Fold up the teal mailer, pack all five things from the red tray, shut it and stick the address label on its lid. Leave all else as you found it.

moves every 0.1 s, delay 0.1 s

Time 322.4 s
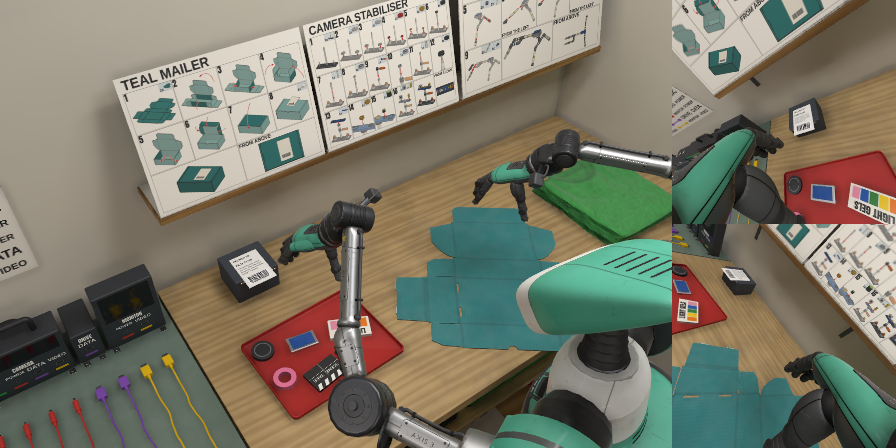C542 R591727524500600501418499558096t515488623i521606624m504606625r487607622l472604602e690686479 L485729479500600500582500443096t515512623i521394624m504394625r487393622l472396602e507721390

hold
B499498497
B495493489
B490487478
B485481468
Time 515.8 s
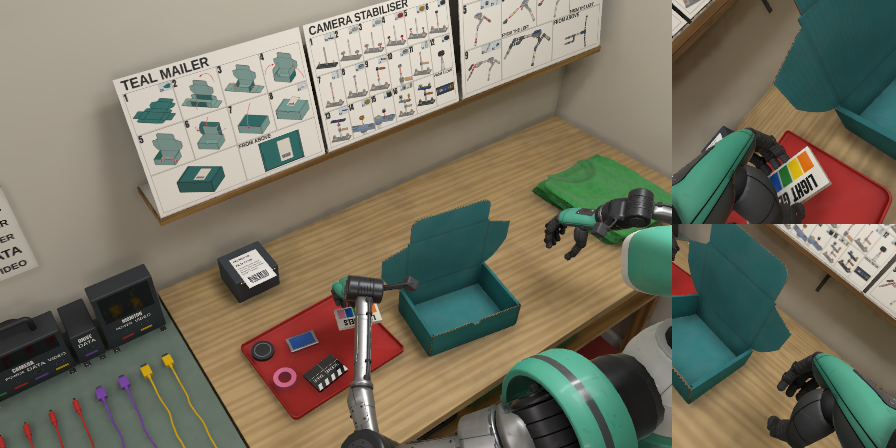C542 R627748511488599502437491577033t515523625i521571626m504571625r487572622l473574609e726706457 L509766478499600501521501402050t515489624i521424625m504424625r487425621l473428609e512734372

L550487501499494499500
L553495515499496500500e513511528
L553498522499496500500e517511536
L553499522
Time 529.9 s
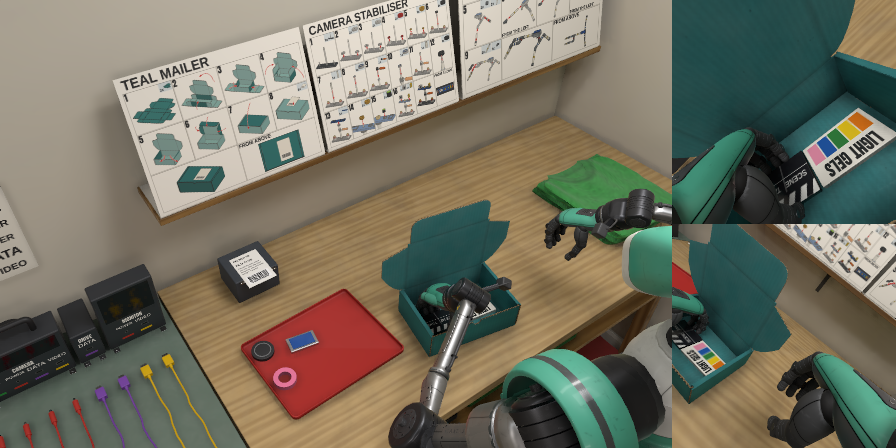C542 R627748511488599502437491577033t515523625i521571626m504571625r487572622l473574609e726706457 L559788492499600500539501408054t515489624i521421625m505420626r487424621l472409609e534749392

Lt500501500i500499500m499499500r500499500l500499500
Lt500501500i500498500m500498500r500498500l500498499
Lt500502500i500497500m500497500r500497500l500497499
Lt500503500i500497500m500497500r500496500l500496499
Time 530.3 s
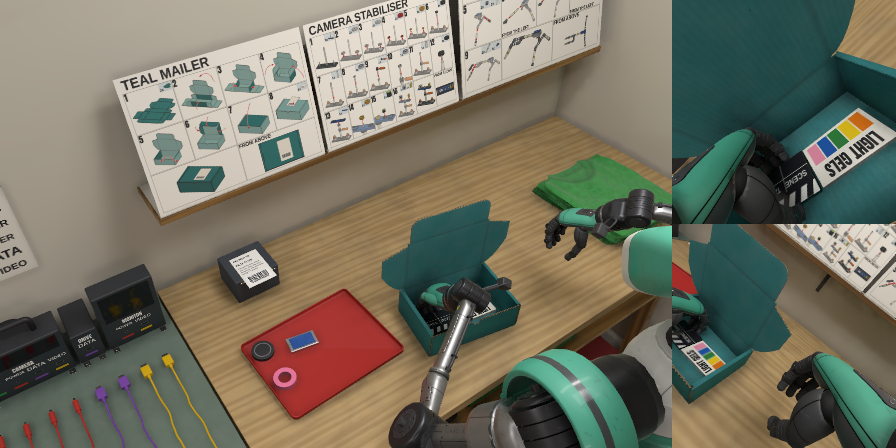C542 R627748511488599502437491577033t515523625i521571626m504571625r487572622l473574609e726706457 L559789492499600500539501408057t515491624i521419625m504419625r487424621l473410609e534749392

Lt500508500i500491500m500491500r500485500l500493497
Lt500506500r500486501l500494498
Lm500491500r500490501l499496499
Lt501500500m500494500l499499500
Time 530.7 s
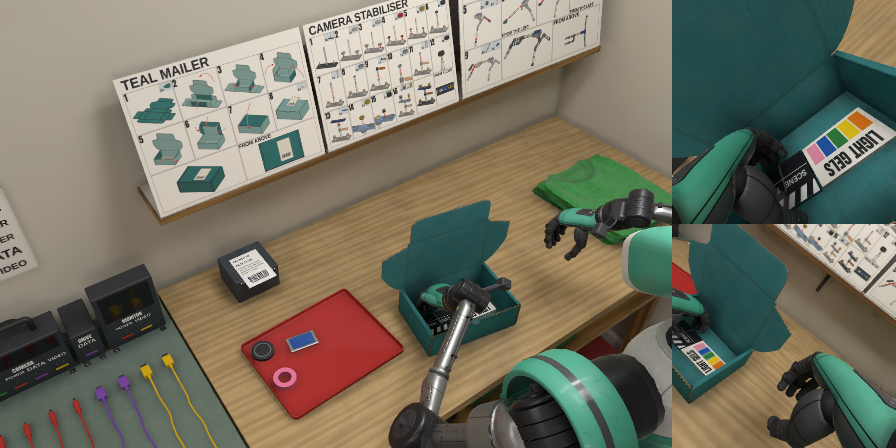C542 R627748511488599502437491577033t515523625i521571626m504571625r487572622l473574609e726706457 L559789492499600500539500408072t515498624i521411625m504411625r487409621l473404607e534749392

Lt500499500r500501500l500502501
Ll500503501
Lm500499500l500503501
hold
L500485499m500501500
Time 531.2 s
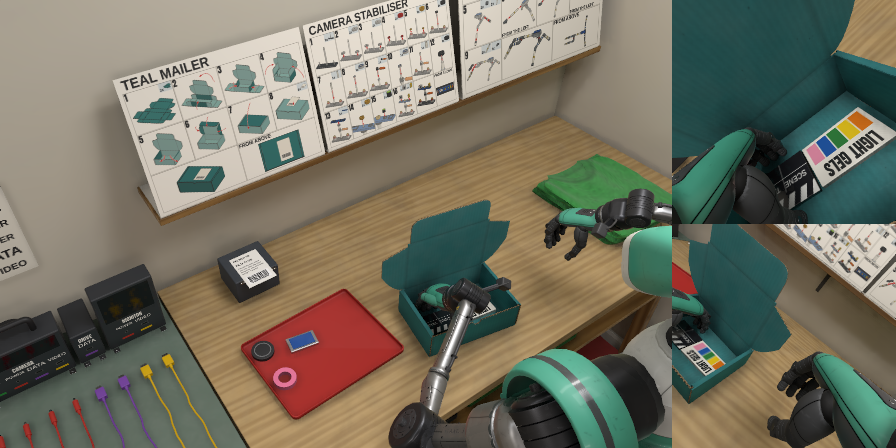C542 R627748511488599502437491577033t515523625i521571626m504571625r487572622l473574609e726706457 L559789492499600500539500408074t515497624i521410625m504407625r487409622l472407608e534749392

L501459498l500501501
L498441496m500502500l500500501e489486510
L491439492m500502500e485483509
L476451487499501500500
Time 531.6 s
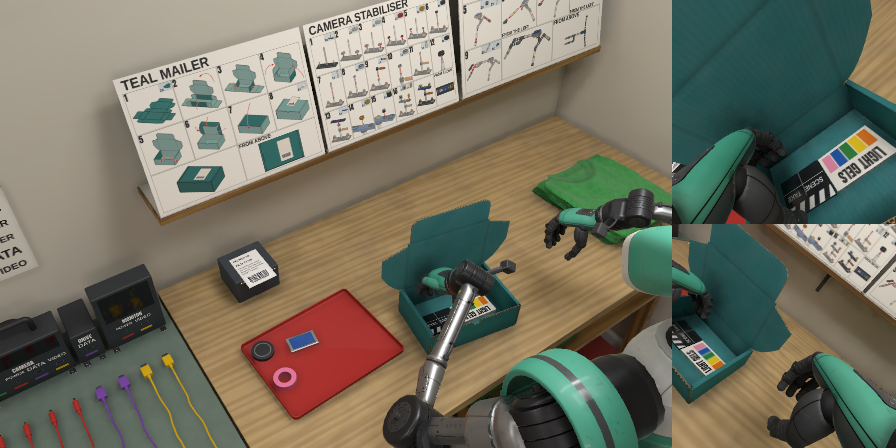C542 R627748511488599502437491577033t515523625i521571626m504571625r487572622l473574609e726706457 L558771491499600500539501408073t515497624i521410625m504408625r487409622l472407608e531746394

L457472480499502499500
L444488476
L440497474500502500500
L440500474500502500500
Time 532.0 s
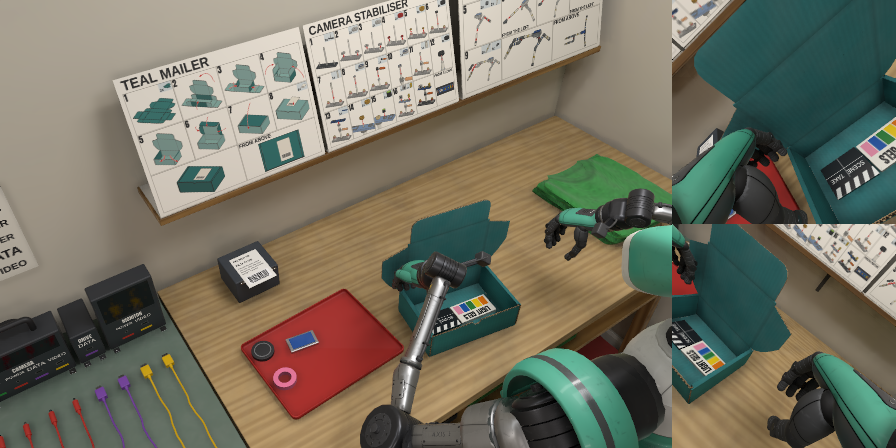C542 R627748511488599502437491577033t515523625i521571626m504571625r487572622l473574609e726706457 L539761483500600500537500407073t515497624i521410625m504409625r487409622l473409609e521740386

L441500474500502500500
L441501475
L441504475
L441508475e486478466
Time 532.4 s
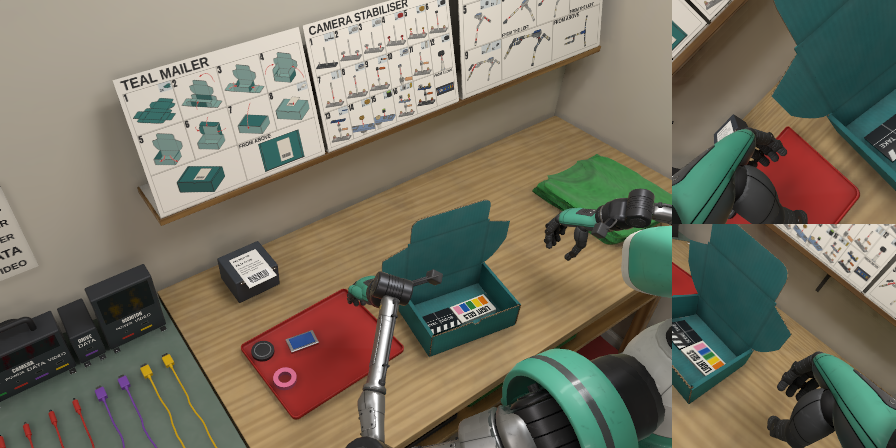C542 R627748511488599502437491577033t515523625i521571626m504571625r487572622l473574609e726706457 L514761471500600500535500406073t515497624i521410625m504409625r487409622l473409609e511734368

L441510475499499500500
L441510475500498500500
L441511475500497500500
L441511475500497501500
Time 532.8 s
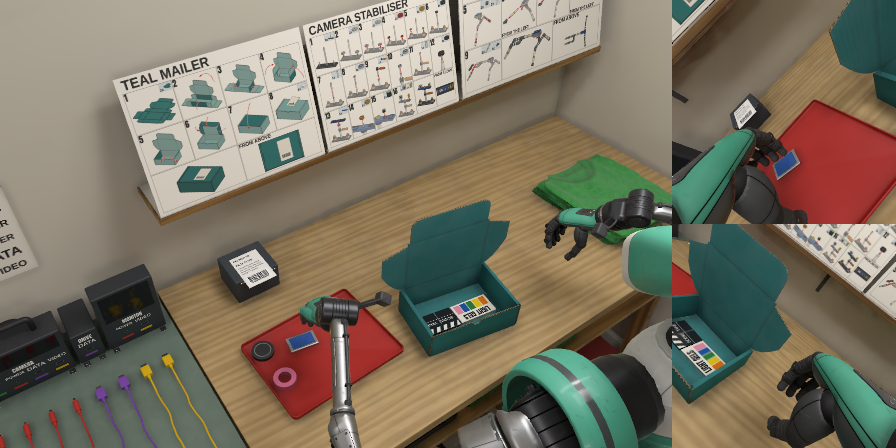C542 R627748511488599502437491577033t515523625i521571626m504571625r487572622l473574609e726706457 L488766461500600500537500407073t515497624i521410625m504409625r487409622l473409609e507725355

L442512475500497501500
L455509480
L478504490500499500500
hold
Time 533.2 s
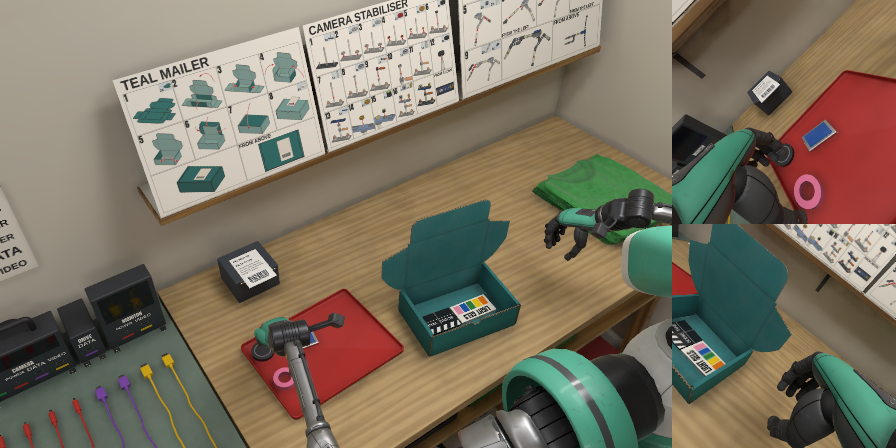C542 R626748511488599502437491577033t515523625i521571626m504571625r487572622l473574609e726706457 L467770451500600500539500408073t515497624i521410625m504409625r487409622l473409609e505721350

hold
hold
hold
hold
